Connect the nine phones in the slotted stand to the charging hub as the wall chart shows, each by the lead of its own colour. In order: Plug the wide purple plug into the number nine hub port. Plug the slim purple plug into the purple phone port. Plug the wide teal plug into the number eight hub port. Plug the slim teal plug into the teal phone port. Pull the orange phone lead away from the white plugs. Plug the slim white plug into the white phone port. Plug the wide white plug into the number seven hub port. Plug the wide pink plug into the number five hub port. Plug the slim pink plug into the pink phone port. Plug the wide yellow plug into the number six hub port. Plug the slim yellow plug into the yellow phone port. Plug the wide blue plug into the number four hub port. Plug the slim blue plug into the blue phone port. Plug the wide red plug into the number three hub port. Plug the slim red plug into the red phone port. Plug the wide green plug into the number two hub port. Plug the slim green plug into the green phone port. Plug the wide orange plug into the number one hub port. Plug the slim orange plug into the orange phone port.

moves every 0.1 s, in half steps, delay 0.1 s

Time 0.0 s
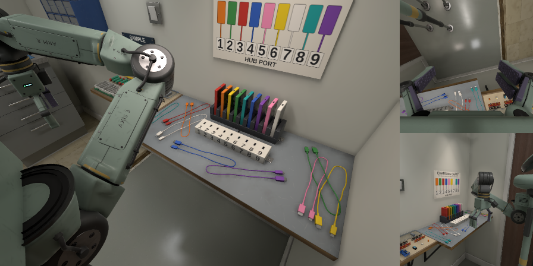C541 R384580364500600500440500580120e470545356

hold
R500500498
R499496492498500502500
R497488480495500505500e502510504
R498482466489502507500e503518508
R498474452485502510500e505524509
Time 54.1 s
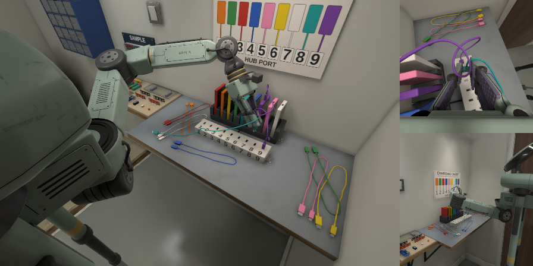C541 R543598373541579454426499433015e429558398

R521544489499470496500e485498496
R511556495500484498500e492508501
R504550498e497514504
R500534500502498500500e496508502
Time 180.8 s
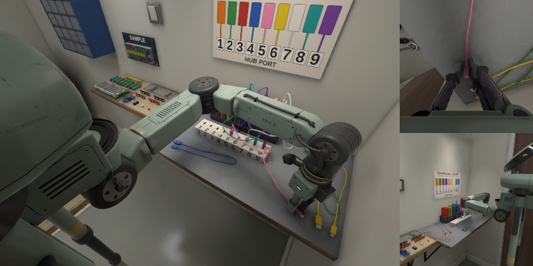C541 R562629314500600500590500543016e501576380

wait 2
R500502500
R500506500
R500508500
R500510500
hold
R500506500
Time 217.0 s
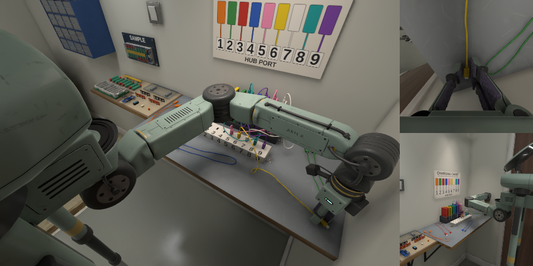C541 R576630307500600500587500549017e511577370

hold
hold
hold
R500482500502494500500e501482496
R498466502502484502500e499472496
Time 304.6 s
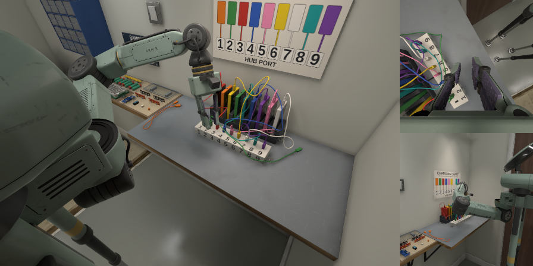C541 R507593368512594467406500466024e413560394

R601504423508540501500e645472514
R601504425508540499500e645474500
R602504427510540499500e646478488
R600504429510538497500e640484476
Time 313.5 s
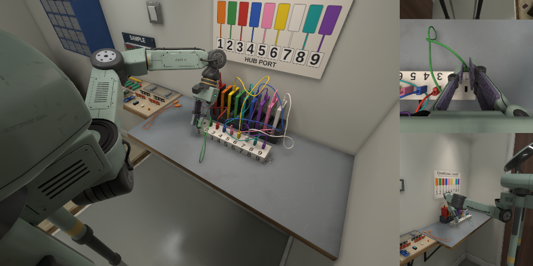C541 R493616398470586459420501560012e425557397

hold
hold
R500478500500496500500
R502454498500490500500
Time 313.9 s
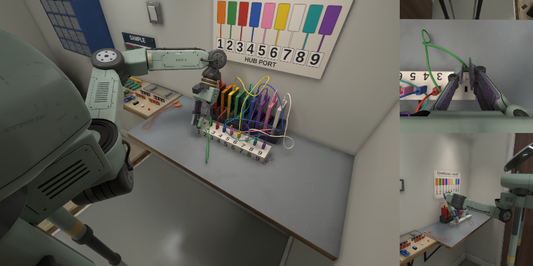C541 R493616398470586459420500560011e425557397

R504438498502478498500e486464484
R510432497504464498500e483456480
R526416495504450498500e485454478
R543404491502438500500e493478489
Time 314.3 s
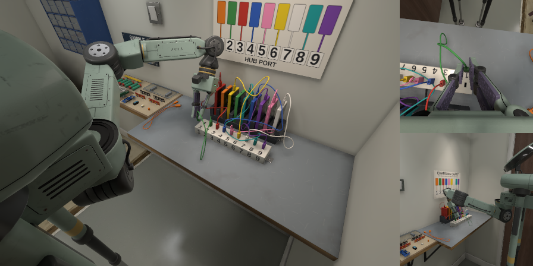C541 R494604398477587457411500546011e423550394

R559396490498430500500e502502502
R568398493490426499500e509516509
R577406506486424498500e522520513
R588416523483420496500e528522515
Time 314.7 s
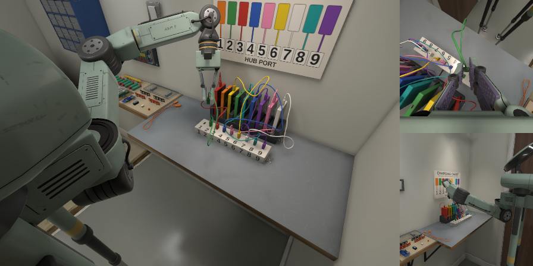C541 R505583396501587450400500499011e423548393

R592434541483424494500e534522516
R591452551485428492500e532526516
R586468556489434491500e526518511
R575486555493444493500e521516507
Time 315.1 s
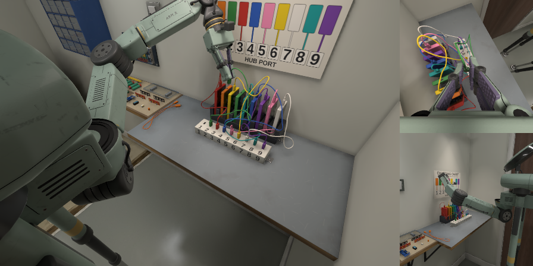C541 R524568403532580450416500446011e430552396

R560514547497458494500e513528510
R545542537498470496500
R527562525499482496500
R514568514500492498500
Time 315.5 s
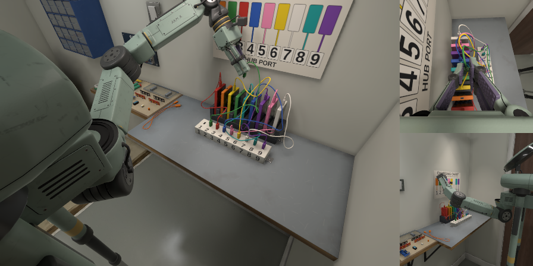C541 R537569413549577459437499422011e434557398

R507558507
R505540505
R502522504
R500508500
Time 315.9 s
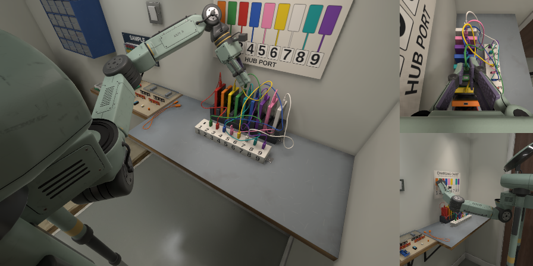C541 R539581415551576461440500420011e432564400

R500502498502498500500
hold
R500500500500500500500
hold
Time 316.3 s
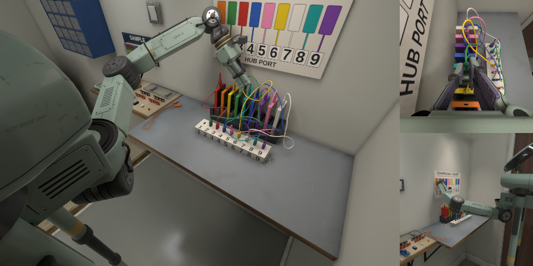C541 R539582415552577462441500420011e431564400

hold
hold
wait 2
R498500502
R495502505
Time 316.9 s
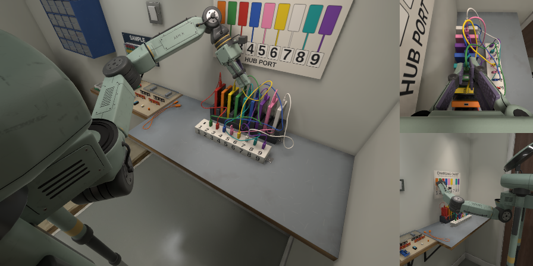C541 R539582415552577462440500420011e432564400

R491504505
R491504505
R491504507
R491506507
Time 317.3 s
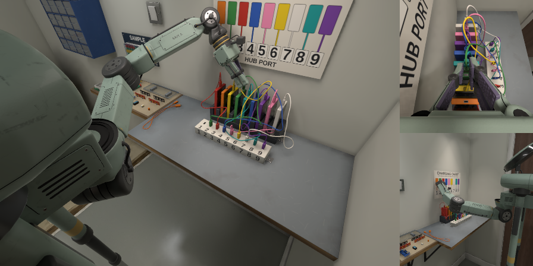C541 R538582416552577462440500420011e431565400

R493508505
R494508503
R498508502e496496499
R498508502
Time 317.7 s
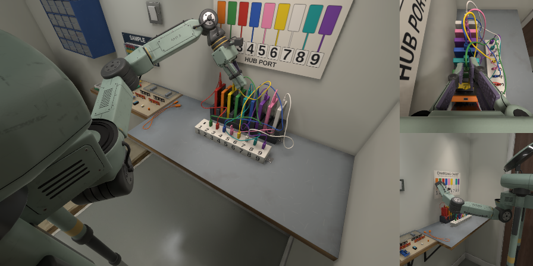C541 R536584417552577462440500420011e430566400

R500508502
R500510500
R500510500
R500512500
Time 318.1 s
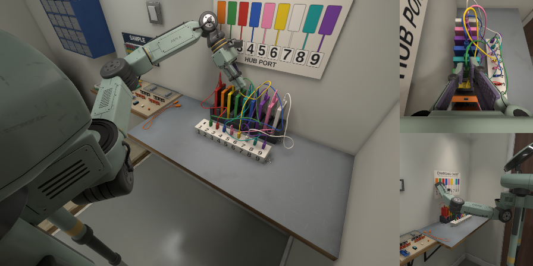C541 R536586417552577462440500420011e429566400

R500514500
R500518500
R500520500
R500520500
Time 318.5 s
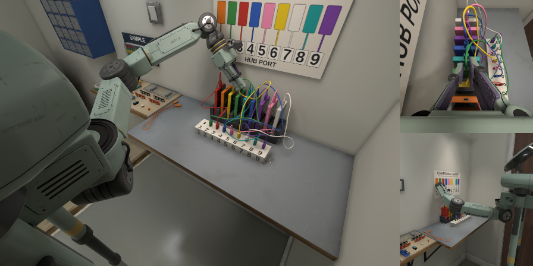C541 R536586417553576462440501420011e428567400

hold
hold
hold
R502508500
R502504500500500502510
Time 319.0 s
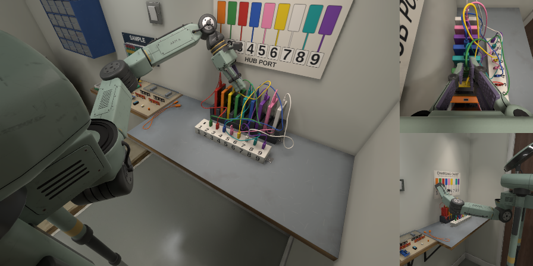C541 R536587417552576462440501420011e428568400

R500504500500500502509
hold
hold
R498498502
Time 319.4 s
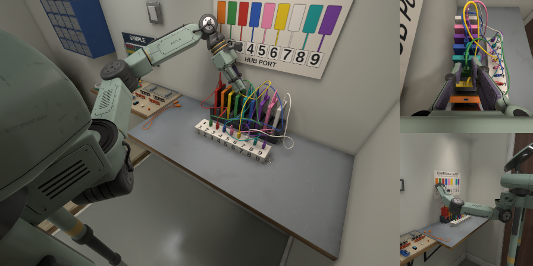C541 R536587418552577462440500420020e428567400

R487486510
R472472520
R463458523505500505500
R460450519510502513500
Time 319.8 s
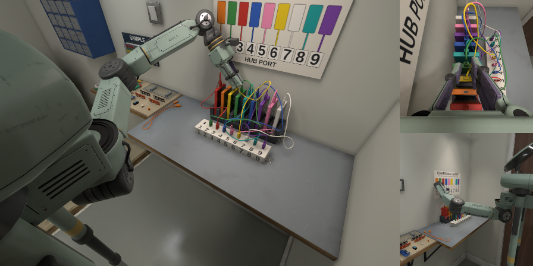C541 R532584420551577462440500420021e428566400

R462446515519504526500e518424482
R459450511529510537500e531410476
R448462517533524540500e537422475
R433478529537542538500e531442478
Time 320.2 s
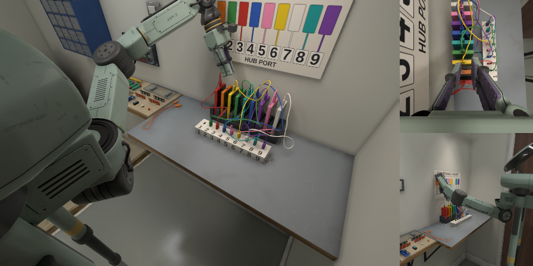C541 R523573424532591474436501424021e431552396

R417488543541558535500e512456480
R404486550546572532500e483464480
R398486555541576523500e453478482
R396492557536582514500e430494485
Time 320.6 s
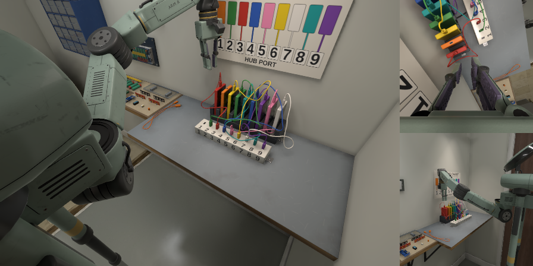C541 R502569434502600500406501466021e429541391

R404508554521582505500e424514491
R411526548508582503500e431532499
R422548540495582505500e450546506
R432566533485582506529e471552514
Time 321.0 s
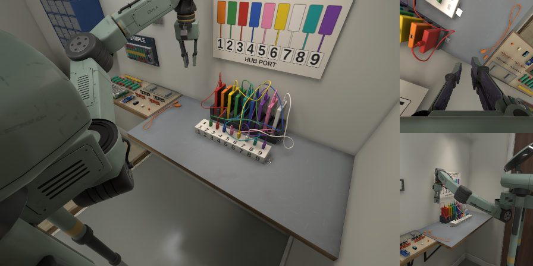C541 R485572444502600508402500519021e417545390

R441584528483580508500e482546514
R447596525485580510500e485534510
R450596522491576509500e476534503
R452594520499574504500e463534497
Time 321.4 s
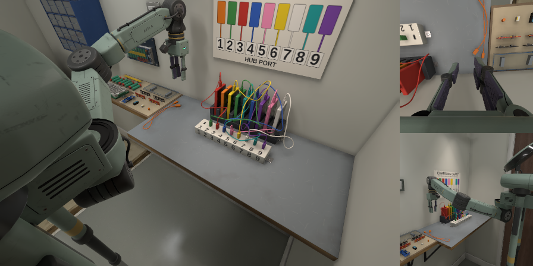C541 R472591450497600496429500571037e412554392

R458586517504566498500e454528490
R466578514505554493500e454530488
R475568511503538492500e463532491
R485560508501526494500
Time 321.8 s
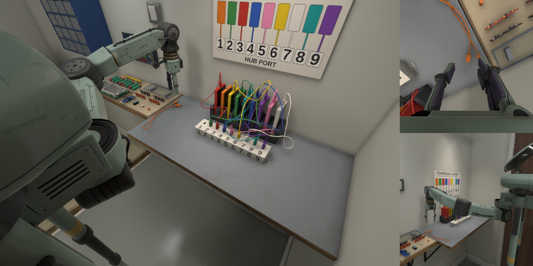C541 R464609453498600499467500594050e403561391

R492546503502514498500
R496532501
R498518500500502500500
hold
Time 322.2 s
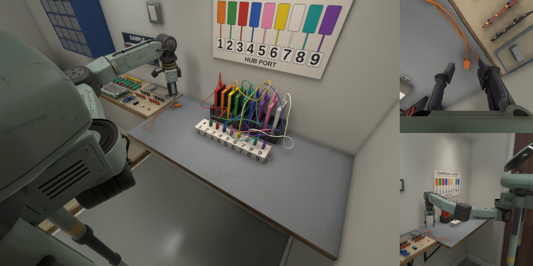C541 R462618454500600500476500597050e399568390

hold
hold
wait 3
R506514501500498500472
R511528505
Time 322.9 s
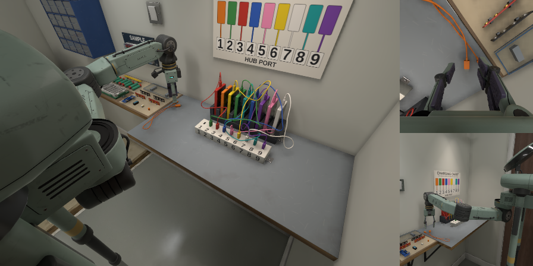C541 R462618454500600500476500597050e399568390

R513538504
R510538503
R506534501
R500526500
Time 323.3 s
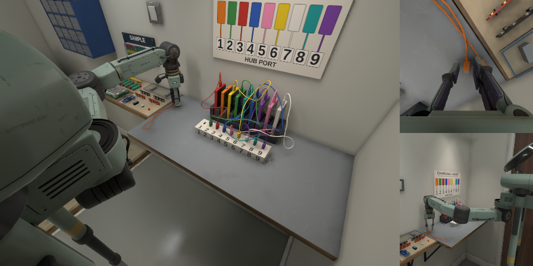C541 R465626455500600500475500597025e401572392

R490514497e489504495
R483506496e485498492
R488502498e489496493
hold
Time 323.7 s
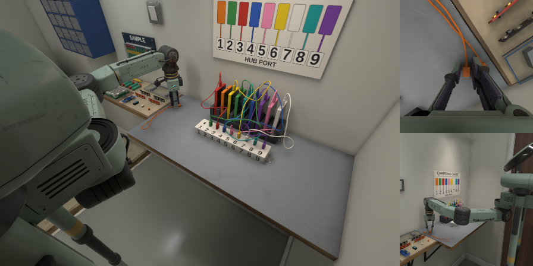C541 R462629455500600500475500597022e399573391

hold
R500500500500500500492
hold
hold
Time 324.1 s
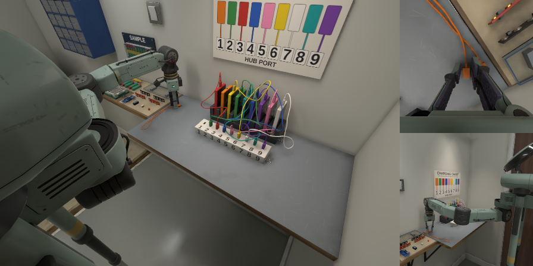C541 R462629455500600500475500597022e399573391

hold
hold
hold
hold
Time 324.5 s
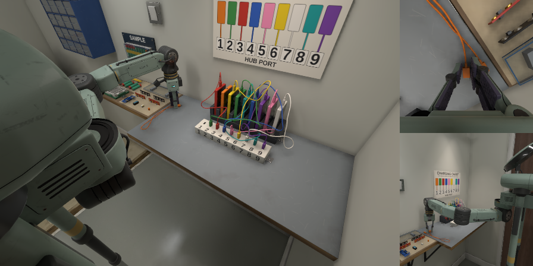C541 R462629455500600500475500597016e399573391

hold
hold
R500500500500500500497
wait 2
R500478500500504502500
R501454496499510504500
R509438479497520510500
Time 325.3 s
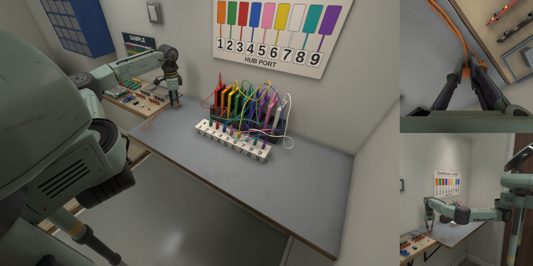C541 R462626455499600500477500597016e399573391

R519438457498528514500e514454498
R530440432498536516500e509448493
R537442409498540518500e507452491
R542444398500542518500e511456493
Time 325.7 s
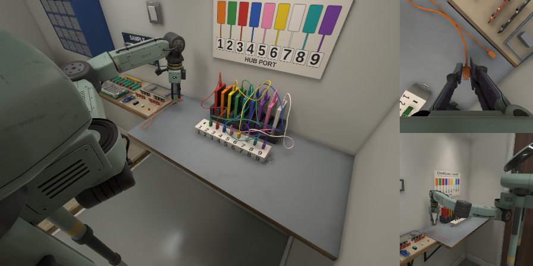C541 R467613443489599500500500600016e401563390

R544444398502542518500e515452492
R540448404502540518500e521452493
R537456413502536518500e528456496
R533478427504534520500e532468502
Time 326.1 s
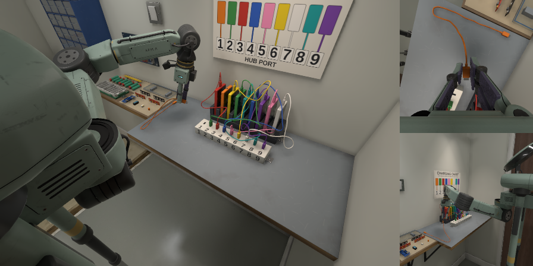C541 R475602423477597509529499596016e404553389

R529506444506534519500e533480506
R522544465509532521500e536498514
R519572477509530523500e539508519
R518576486508522517500
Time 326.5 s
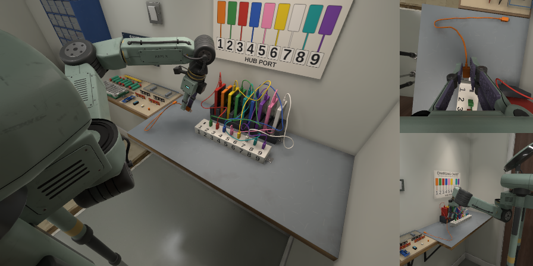C541 R481606412465591522552499585016e411549390

R519566488507514511500
R517548488505508507500
R515530490502502504500
R513508490
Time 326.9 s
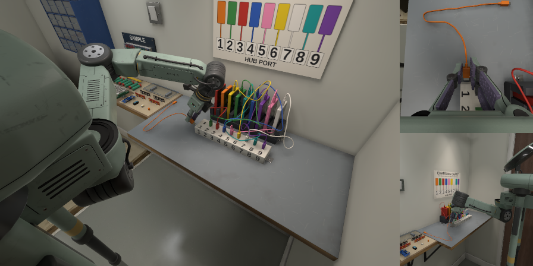C541 R485619409460587530560500580016e419552394

R515494488
R515484488
R519482488
R519484488
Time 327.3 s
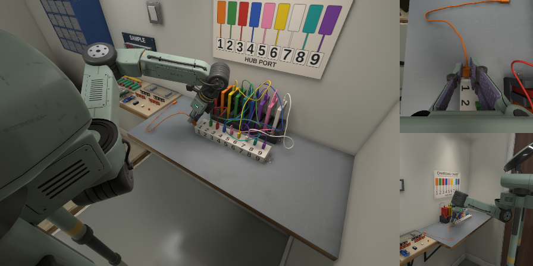C541 R487618407460587530559500580016e422553395

R517488488
hold
R504498498500500500490
hold
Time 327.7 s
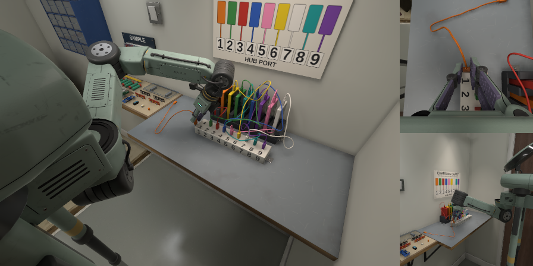C541 R490616405460587530560500580016e425552395

hold
hold
hold
hold
R500474500e501480492
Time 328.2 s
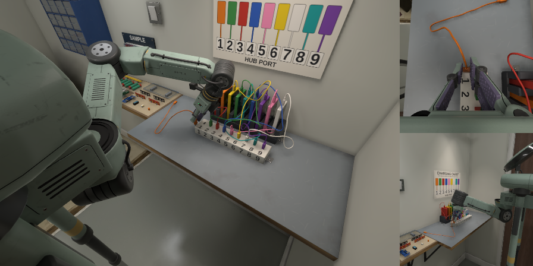C541 R490616405460587530560500580015e425552395

R502446502502500502500
R508428503498500496500
R519430508495500493500
R528456513
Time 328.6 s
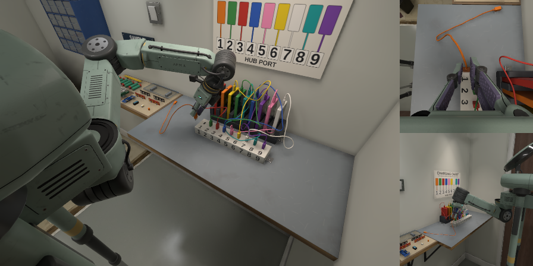C541 R491606405461587530560500580015e425547393

R534488514500500502500e536492501
R526526511507500511500e547498506
R513552506512500517500e548508510
R504552503512502515500
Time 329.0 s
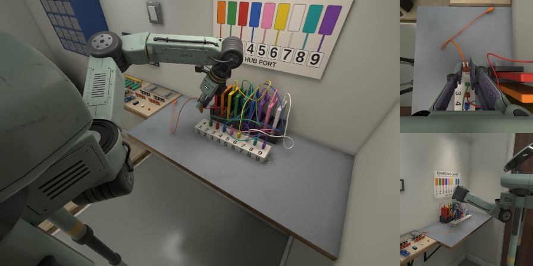C541 R497604408458585531559500581015e434546394

R502536502509502511500
R500518500507500507500
hold
R500500500500500500500
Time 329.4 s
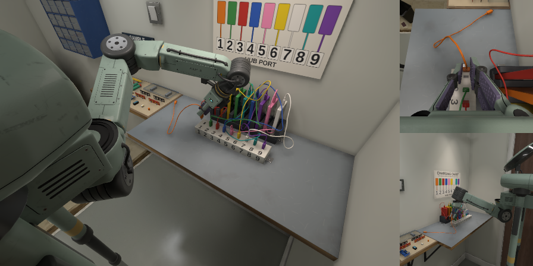C541 R498611409451580536560500580015e438547395

hold
hold
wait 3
R502502498
R505502495
